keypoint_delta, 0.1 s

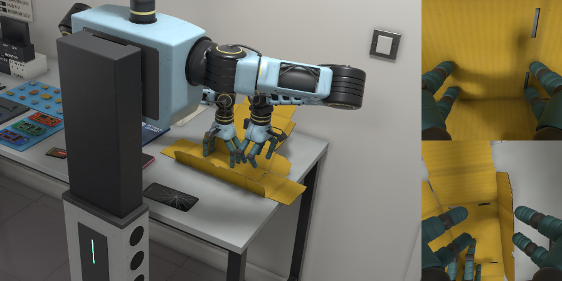R 177 879 1425, 0 100 1, -65 1 -76, 50, tips 19 -33 118, 19 33 119, -19 33 119, -19 -33 119. L 82 970 1592, 0 100 0, -80 0 59, 90, tips 19 53 131, 19 -53 131, -19 -53 131, -19 53 131. Base. Camera 986, 2 50 87, 100 -5 0

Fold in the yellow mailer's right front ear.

R510501484544499506457502507t500482513i500517512m500517512r500483512 L499508500511501492487501510t501498500i500505501m500501501r500498500 B500500500
